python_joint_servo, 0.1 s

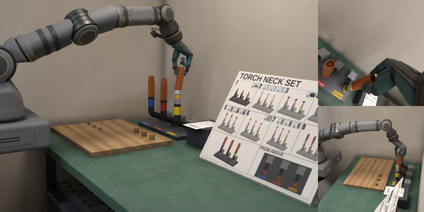R joints 15 61 49 35 128 -65 -160, 689 2 241, -12 1 -99, 98 -12 -12, 12, tips 13 21 104, 13 55 105, 5 37 52. Torso joints 570. Base. Camera -169 -1265 396, 51 84 -18, 86 -52 1
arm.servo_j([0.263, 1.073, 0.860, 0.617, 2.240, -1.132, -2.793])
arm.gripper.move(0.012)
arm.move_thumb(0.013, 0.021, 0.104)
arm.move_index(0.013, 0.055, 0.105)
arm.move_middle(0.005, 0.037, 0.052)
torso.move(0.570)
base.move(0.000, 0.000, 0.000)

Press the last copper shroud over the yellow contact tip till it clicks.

arm.servo_j([0.267, 1.071, 0.863, 0.622, 2.244, -1.137, -2.792])
arm.gripper.move(0.000)
arm.move_thumb(0.015, 0.038, 0.100)
arm.move_index(0.015, 0.038, 0.099)
arm.move_middle(0.005, 0.037, 0.053)
